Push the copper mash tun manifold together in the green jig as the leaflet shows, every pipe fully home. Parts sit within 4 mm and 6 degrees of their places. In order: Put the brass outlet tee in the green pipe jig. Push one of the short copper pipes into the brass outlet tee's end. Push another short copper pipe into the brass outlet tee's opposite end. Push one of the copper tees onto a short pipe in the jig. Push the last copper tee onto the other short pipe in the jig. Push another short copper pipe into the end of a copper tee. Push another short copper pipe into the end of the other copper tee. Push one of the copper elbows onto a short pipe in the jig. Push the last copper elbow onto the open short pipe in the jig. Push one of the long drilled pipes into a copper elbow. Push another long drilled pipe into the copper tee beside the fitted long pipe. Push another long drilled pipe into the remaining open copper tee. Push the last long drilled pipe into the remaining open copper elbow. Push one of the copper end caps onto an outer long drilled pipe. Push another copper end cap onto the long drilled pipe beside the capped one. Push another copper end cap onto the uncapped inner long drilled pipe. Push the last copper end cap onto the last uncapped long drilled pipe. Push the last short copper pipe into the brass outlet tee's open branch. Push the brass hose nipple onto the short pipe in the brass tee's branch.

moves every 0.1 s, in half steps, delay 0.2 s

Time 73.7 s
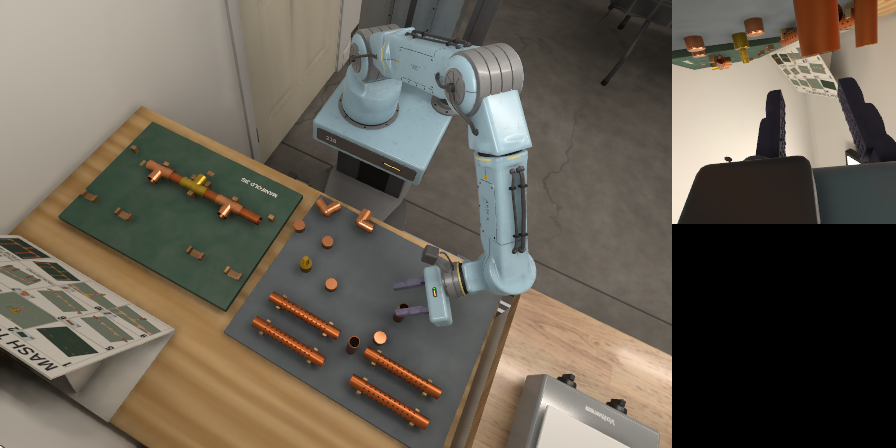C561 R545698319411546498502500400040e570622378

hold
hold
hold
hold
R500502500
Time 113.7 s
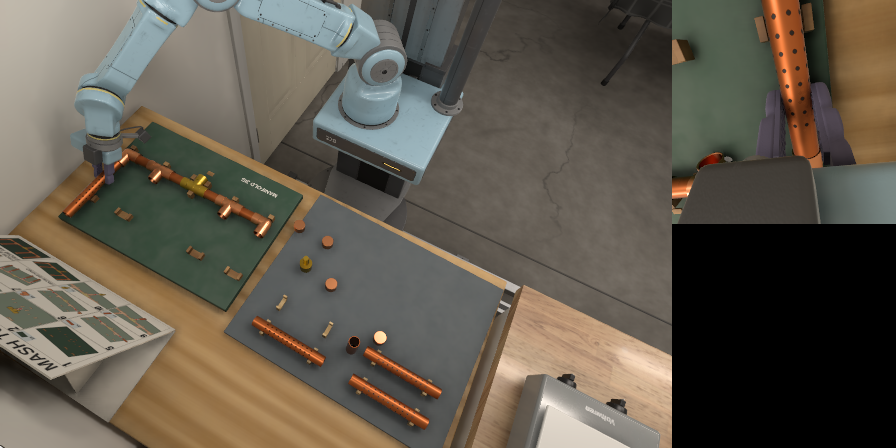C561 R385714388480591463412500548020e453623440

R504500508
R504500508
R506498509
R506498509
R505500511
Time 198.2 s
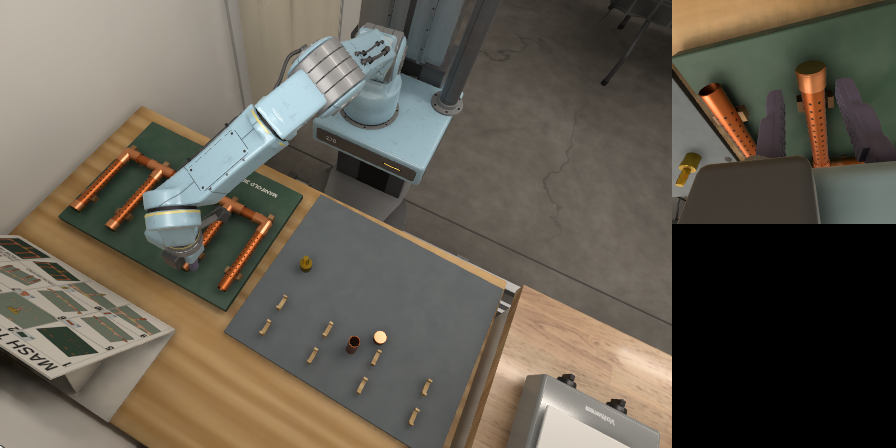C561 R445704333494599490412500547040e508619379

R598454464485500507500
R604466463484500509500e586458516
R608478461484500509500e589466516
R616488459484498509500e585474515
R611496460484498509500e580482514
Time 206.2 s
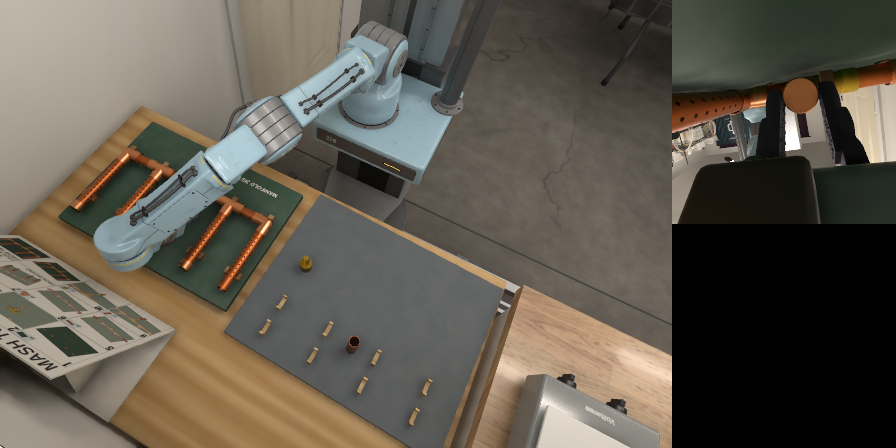C561 R437713368537564567412500548026e481654378

R500502500500500500500
hold
hold
R501498498496500502500
R503500500488500506500
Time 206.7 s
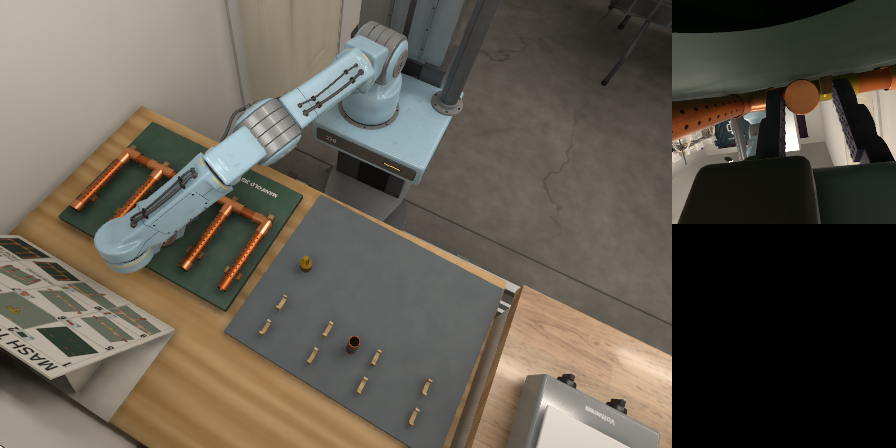C561 R437714368536564567412500547036e481654378

R503500500476500513500e535450492
R503500500467500516500
R501498498465500519500e551436494
R498498499461500521500e555436494
R500500497458500525500e553434500
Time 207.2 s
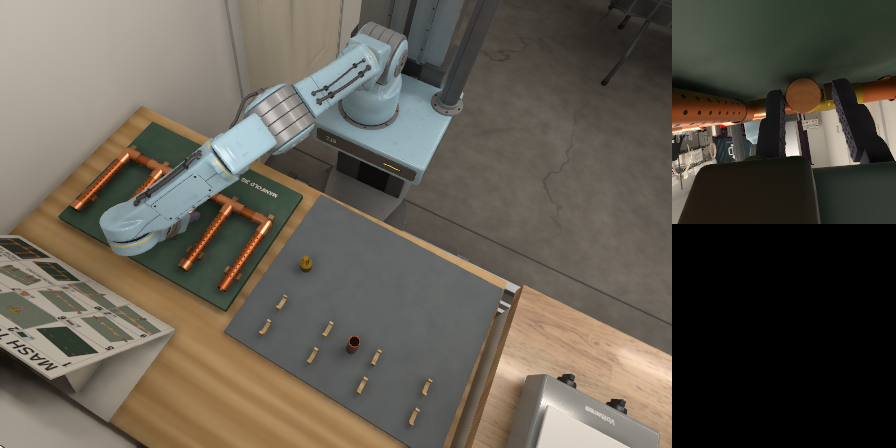C561 R437714368528581551412501548036e489641377

R500500497457500524500
R500502497454498524500
R500504497449498528500e533426530
R498502499452500527500
R497500500464500521500e504444539
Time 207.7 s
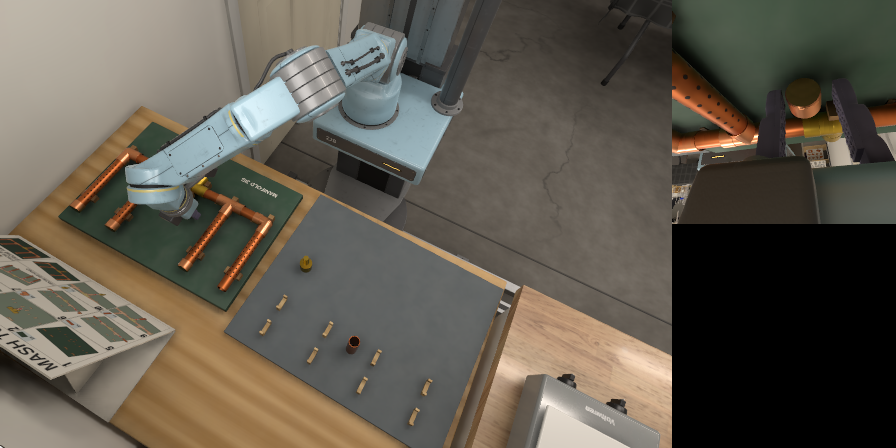C561 R437715367507599511412501547036e500622381

R497500500478500514464
R498500499
R500500500497500500500
hold
hold
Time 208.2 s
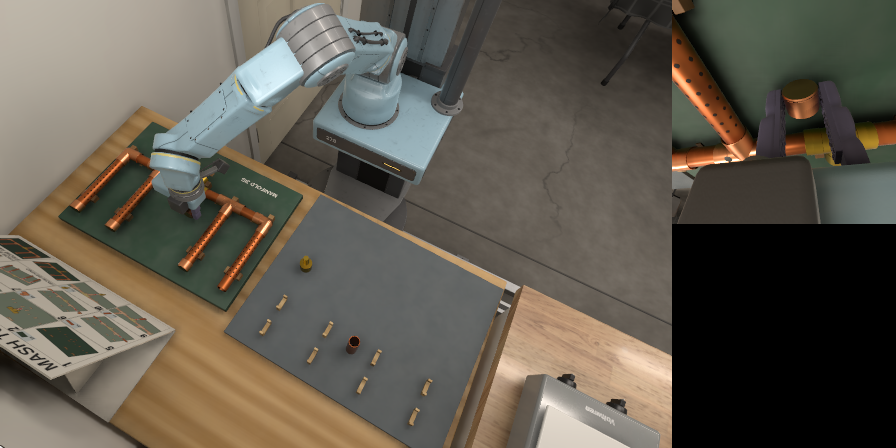C561 R437715367496600493412500548026e501614387

hold
hold
hold
R500494497
R501486496
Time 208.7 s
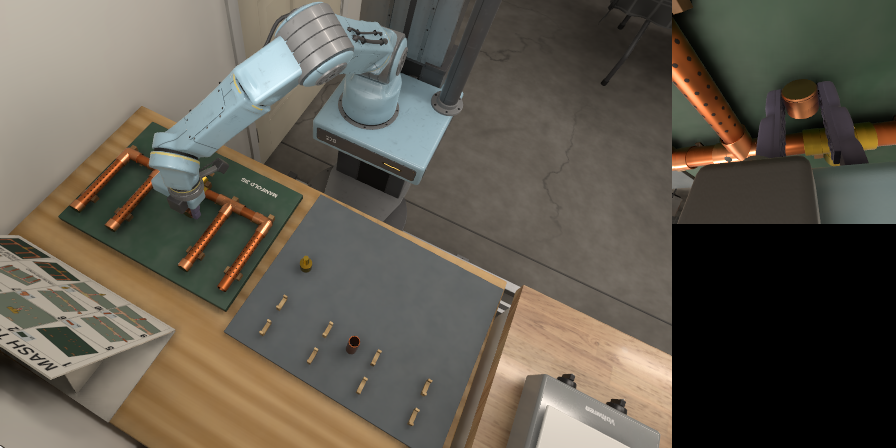C561 R437715367496600492412500548025e501614387

R505474486
R511466474
R519460452
R528460432
R536466413
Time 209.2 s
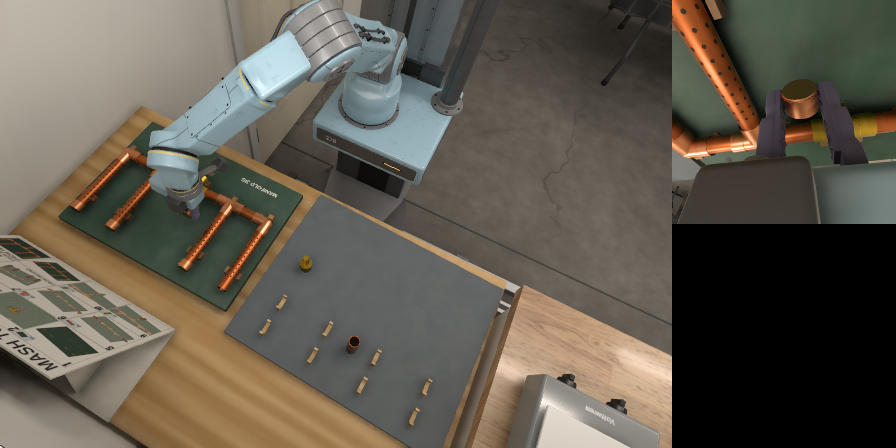C561 R439707361496600492412500548025e505612387

R540476401499500502500
R540482396
R542486398
R540492401
R537500409e520544465
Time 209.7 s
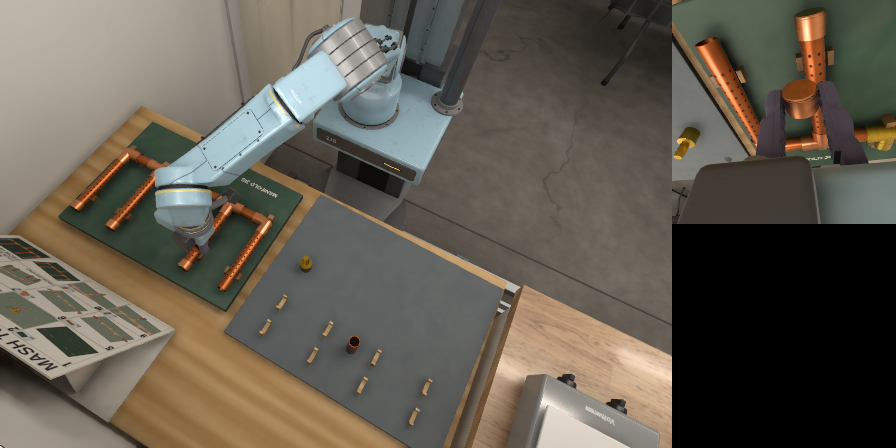C561 R450700335496600492412500548025e515617379

R529516430
R521532449
R511542474
R506542492
R502530501
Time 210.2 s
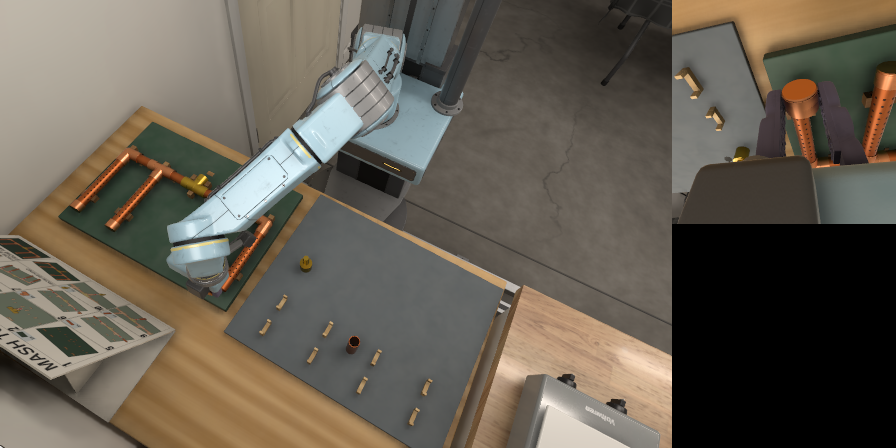C561 R457706318496600492412500548025e517628371

R500520503
R502508501
hold
hold
hold
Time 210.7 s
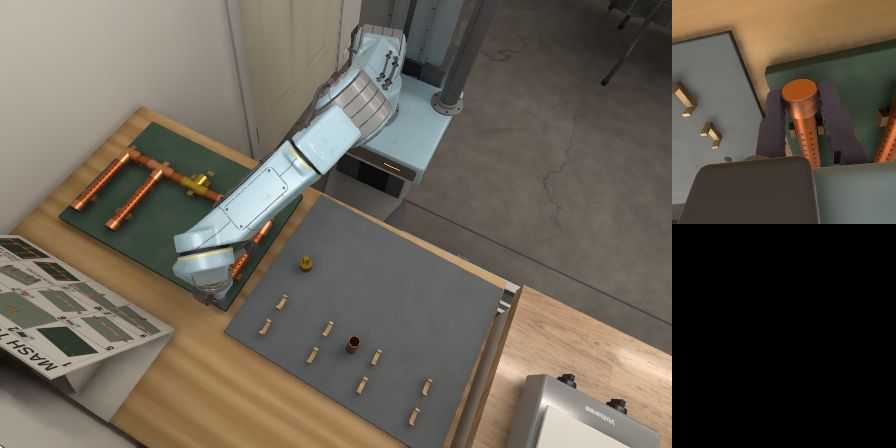C561 R457711318496600492412500548025e517630371

R500502500
R500504503
R502506504
R504508505
R505510503
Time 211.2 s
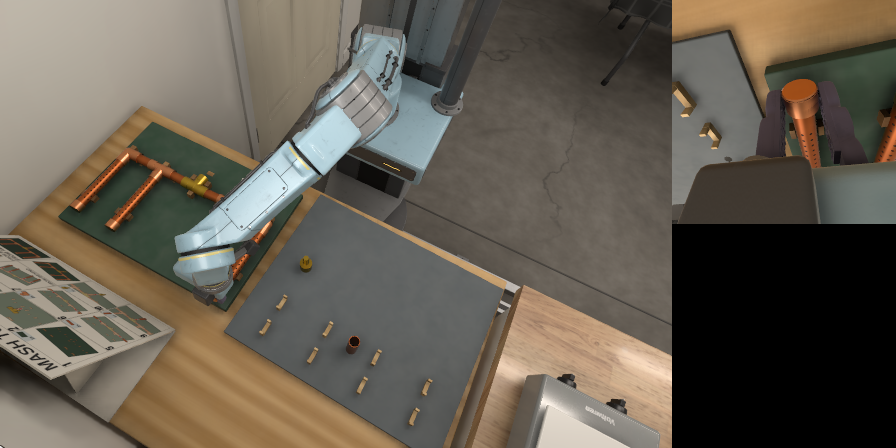C561 R457711318496600492412500548025e517629371

R503510502
R504510505
R504510505
R504506505
R503504507
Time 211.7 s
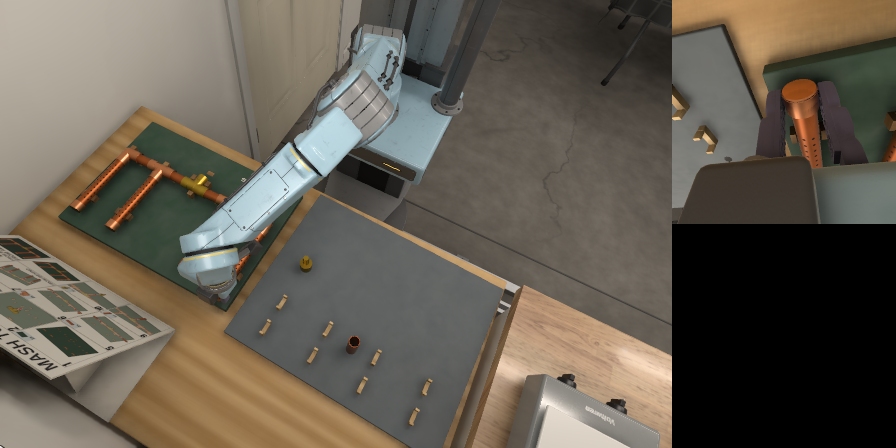C561 R459714320496600492412500548025e518630370

R503502509
R505502511
R506502509
R505502511
R505502511
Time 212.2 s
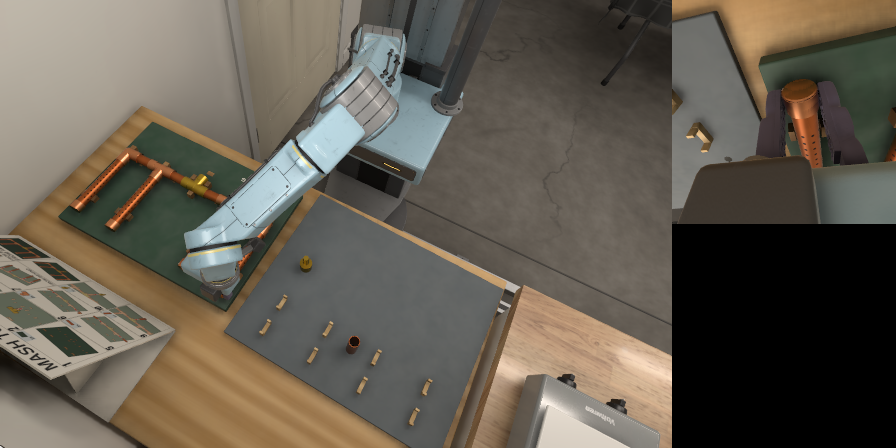C561 R460715322496600492412500548025e519628371

R506502509
R504502508
R504502505
R502502504
hold
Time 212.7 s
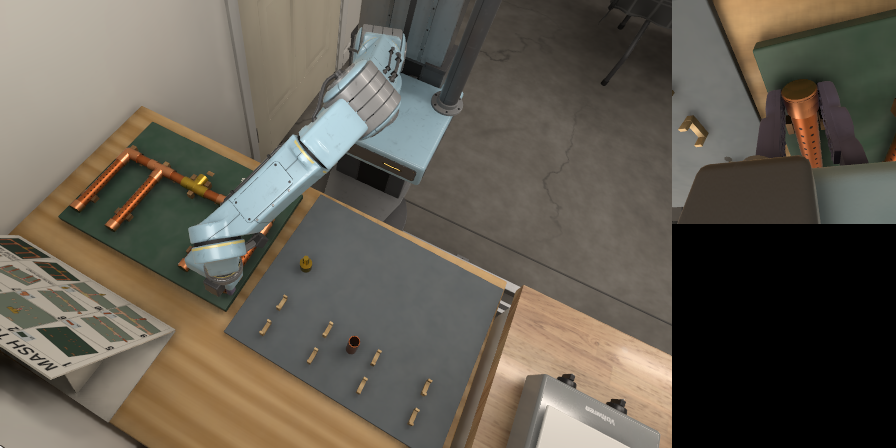C561 R461715324496600492412500548025e520626372

hold
R500500500500500500500
hold
hold
hold
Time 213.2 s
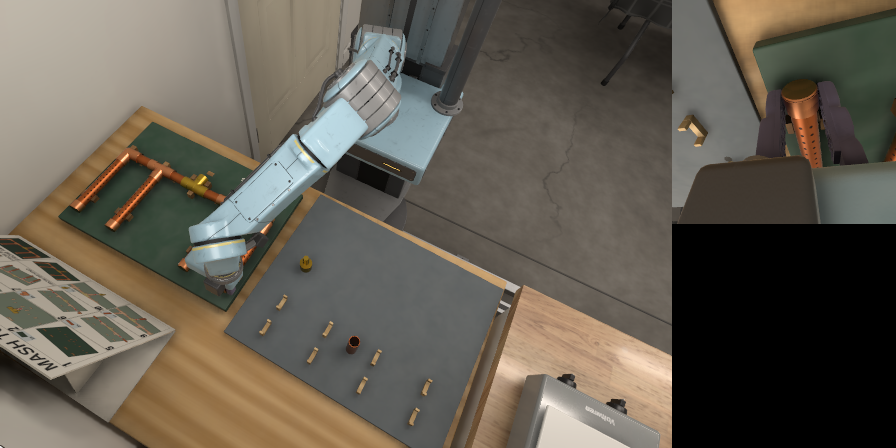C561 R461715324496600492412500547025e520626372

R500500500500500500511
hold
hold
hold
hold
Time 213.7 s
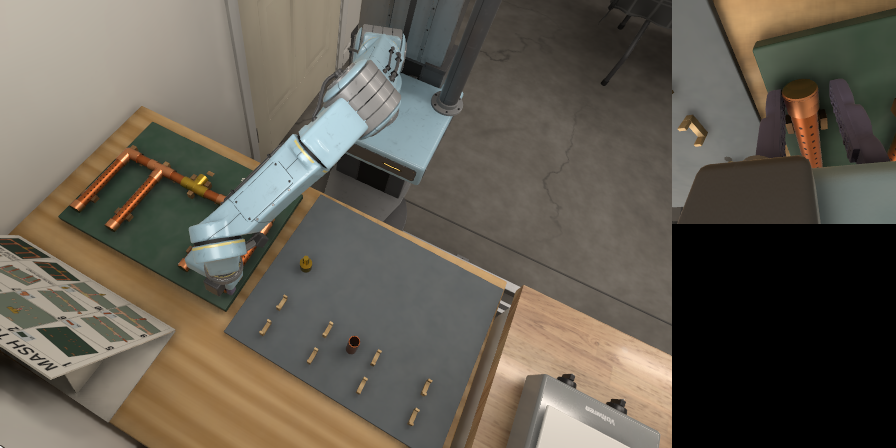C561 R461715324496600492412500547036e520626372

hold
R502500501
R503500500
R504494498501500498500
R505482496504502498500
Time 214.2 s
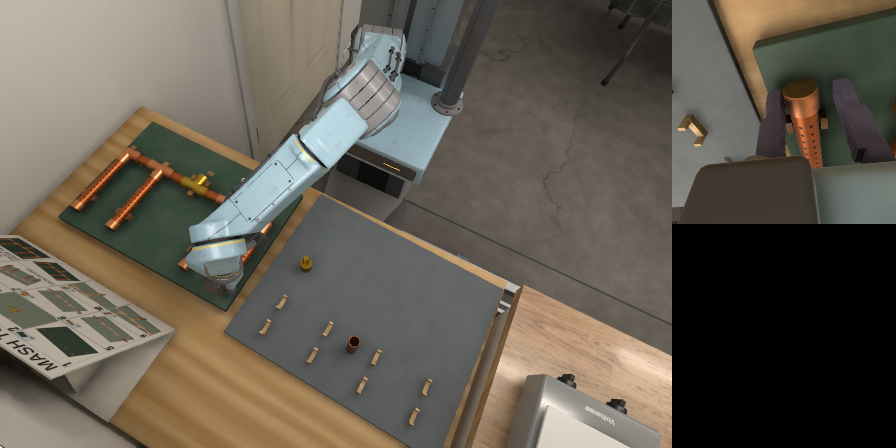C561 R461715324496600492412500547036e520626372

R512462494508510496500
R524446487515518493503
R539436483522528486500e494500501
R550430481528538478500e472502505
R558436477529544472500e454514502
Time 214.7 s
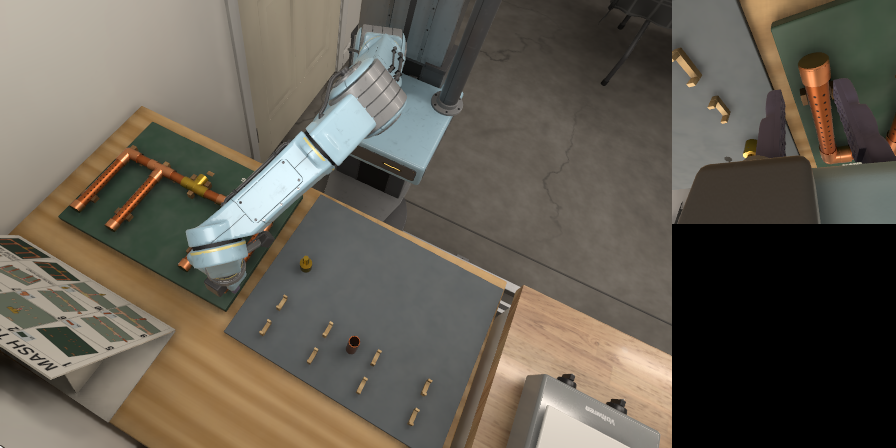C561 R467703321502600503419500559039e521625372

R571448469529546469500e445528498
R585462462530550465500e443542494
R600474455527554458500
R607488448523556453500
R612498444518554449500
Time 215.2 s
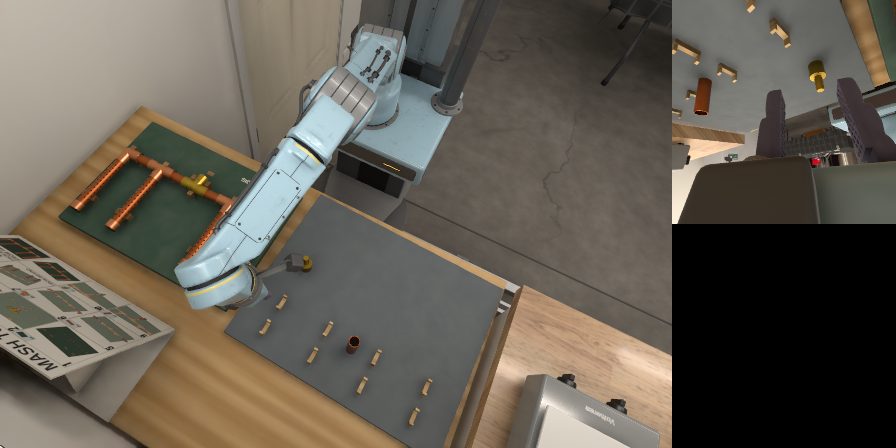C561 R488690312538590520453500588040e510633371

R610510443513556446500
R602522444508554447500e495512497
R591534449503552451500e487496505
R577538456498548454500e492494504
R557534467497536466500e501500498
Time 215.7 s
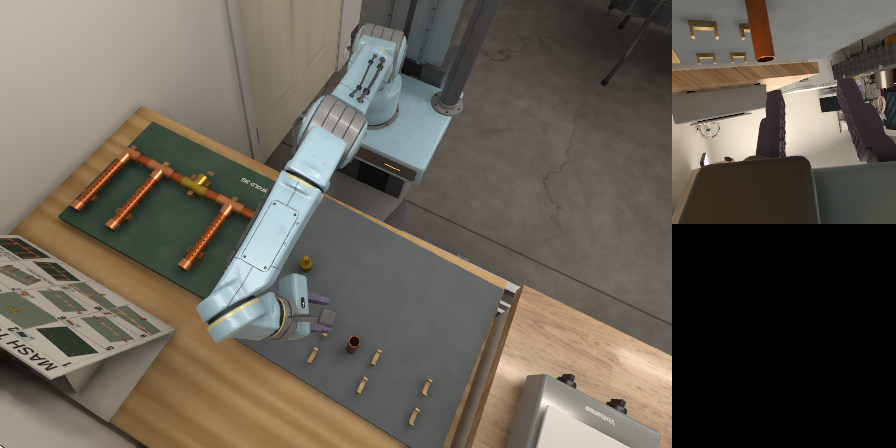C561 R516694297581559499501500600039e508640368

R536528476497524476500
R519518487498516486500
R506508495
R503500500498502499500
hold
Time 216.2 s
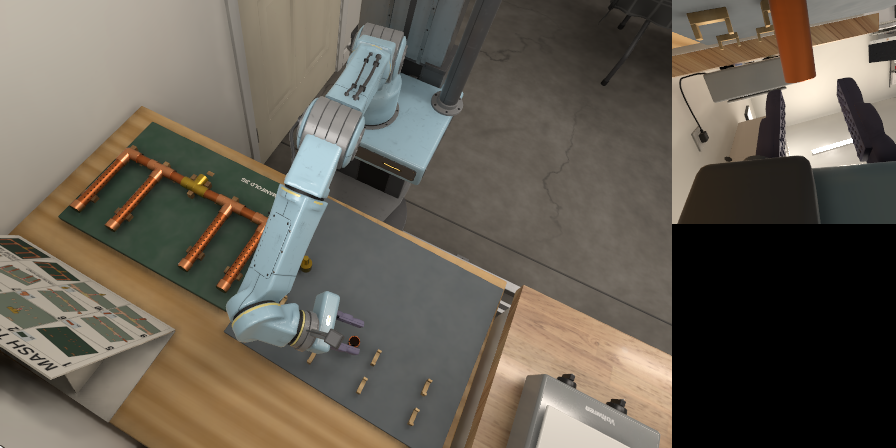C561 R525699292588543480522500598040e509641368

hold
R498512499
R498526499
R498536503
R500538507
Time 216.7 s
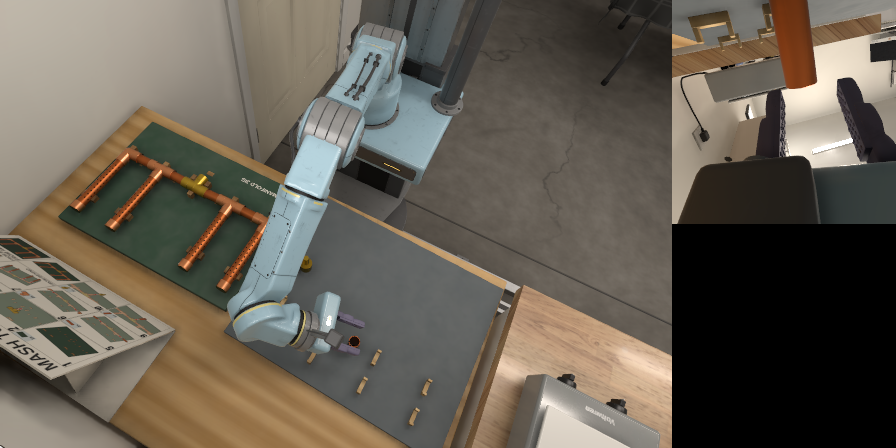C561 R525702292588542480522500598039e508643367

R501526508
R503512507
R501504506
hold
hold
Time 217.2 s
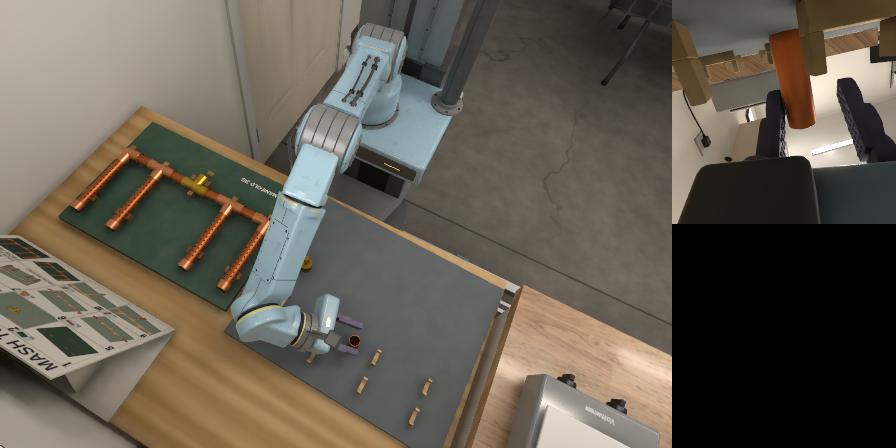C561 R525708293588542480522500598040e508644367

R500500500500500500460
hold
hold
hold
hold
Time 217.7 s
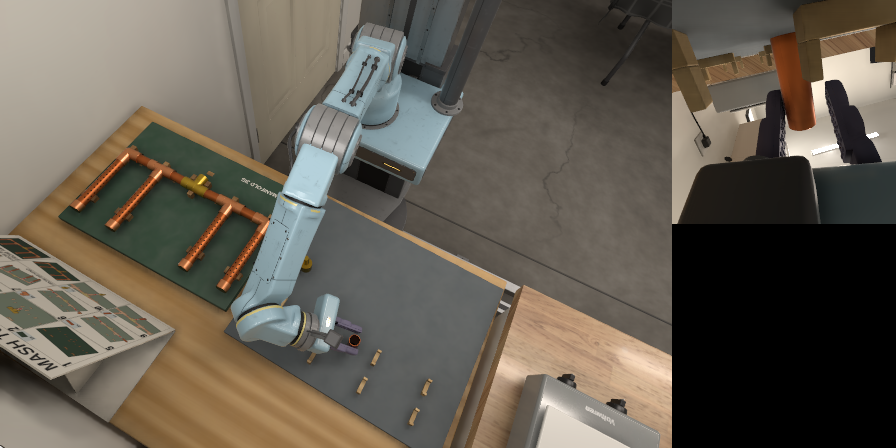C561 R525708293588542480522500598021e508644367

hold
hold
hold
R498492499
R498484503502498501500
